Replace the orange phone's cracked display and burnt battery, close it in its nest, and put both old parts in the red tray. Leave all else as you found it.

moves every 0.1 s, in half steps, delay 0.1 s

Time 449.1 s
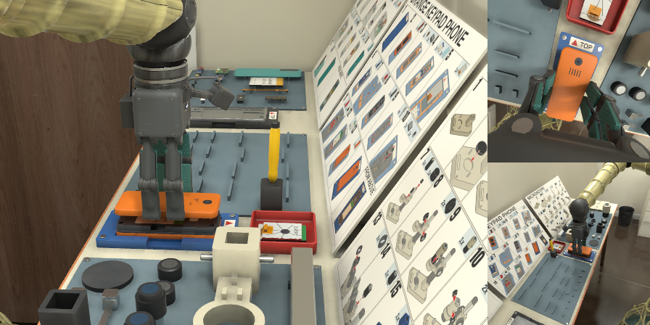C523 R478588432502600500493500400055e437500323

hold
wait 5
R501500502
R501504502
R500508500
R500510500
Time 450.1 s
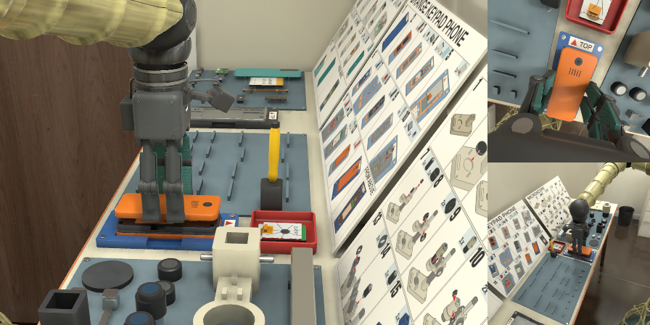C523 R478588432502600500493500400055e437500323

R500508500
R500508500
R500506500
R498506501
R498506501
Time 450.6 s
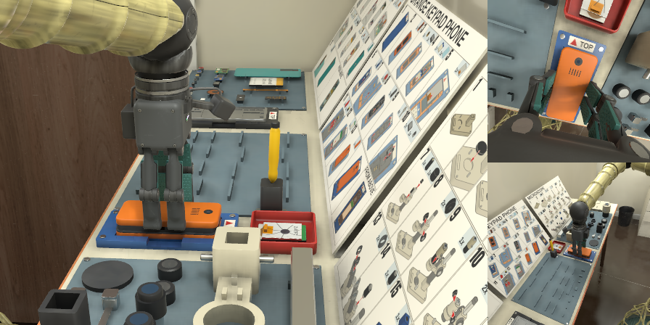C523 R478591432502600500493500400055e437501323

R500500500
hold
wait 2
R499500503
hold
hold
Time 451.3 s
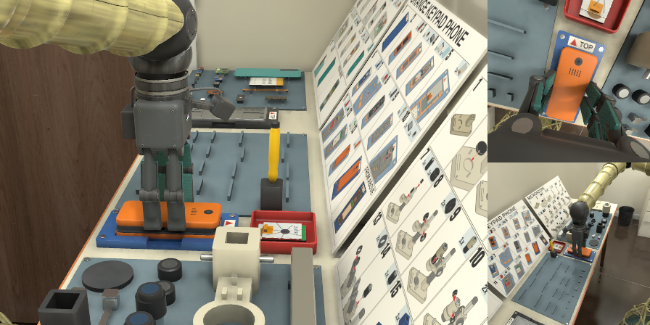C523 R478591432502600500493500400055e437501323

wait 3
R499500503
hold
hold
R498500501
hold
R500502500
hold
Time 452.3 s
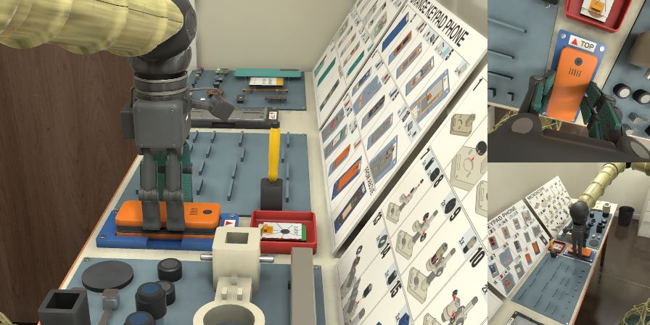C523 R478591432502600500493500400055e437501323

R501502502
R501504502
R500506500
hold
hold
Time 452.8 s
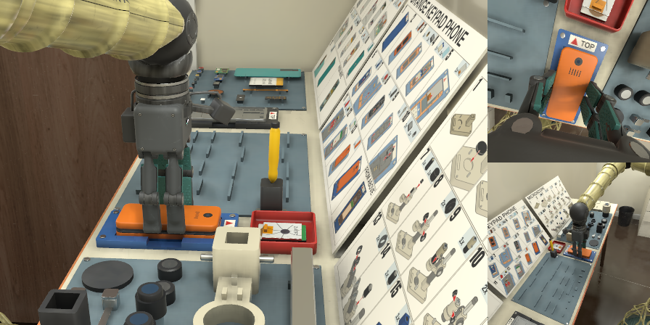C523 R478592432502600500493500400055e437502323

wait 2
R501504502
R499508503
R500510500
R500514500
hold
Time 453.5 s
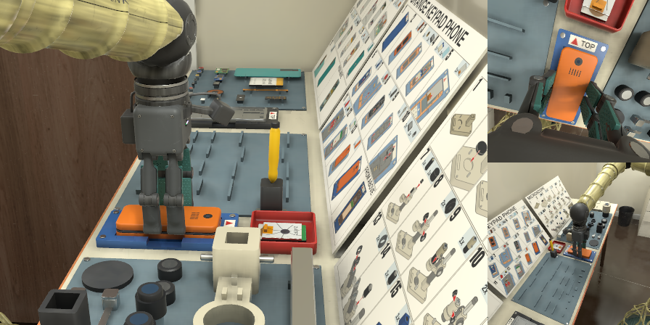C523 R478592432502600500493500400055e437502323

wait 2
R501506502
R501502502
R501498502
R501496502
hold
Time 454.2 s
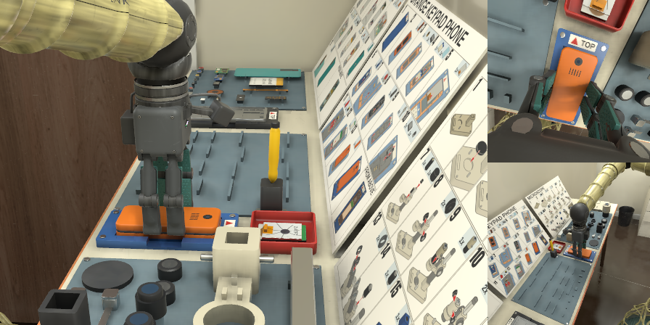C523 R478593432502600500493500400055e437501323

hold
hold
hold
R500500500
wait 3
R501500502500500500510
R501500502500500500508
hold
hold
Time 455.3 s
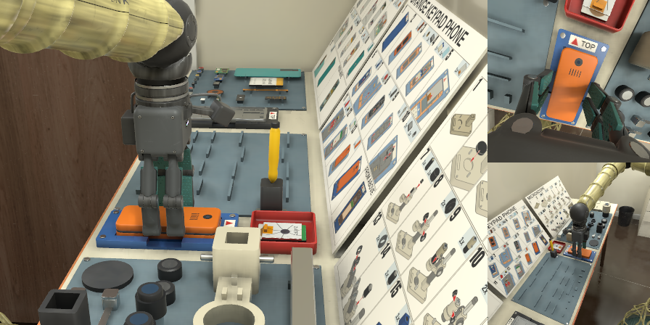C523 R478593432502600500493500400064e437501323

hold
hold
R498478501
R498456501500500500509
R490438502
R481432502500500500520
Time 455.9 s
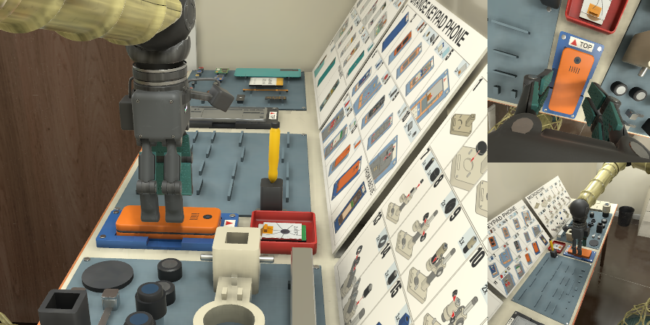C523 R477586432502600500493500400072e437498323

R475434503
R470446503499500503507e489476490
R477462502e491488491
R486476502
R492490502
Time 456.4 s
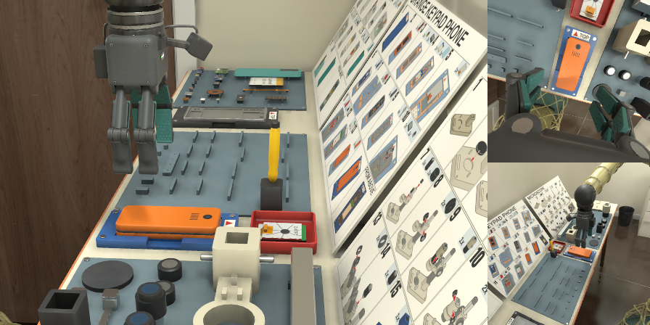C523 R471572432502600500493500400090e433490321

R498494501500500500500
hold
hold
hold
hold
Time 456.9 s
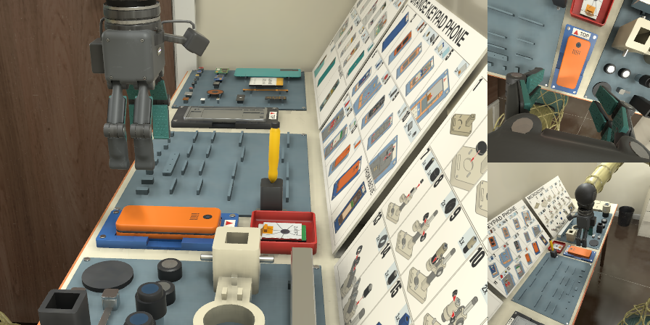C523 R470571432501600500493500400090e433490320

hold
hold
hold
hold
hold
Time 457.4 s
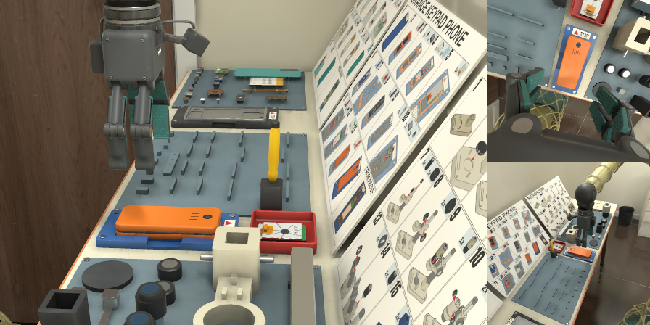C523 R470571432501600500493500400090e433490320

done
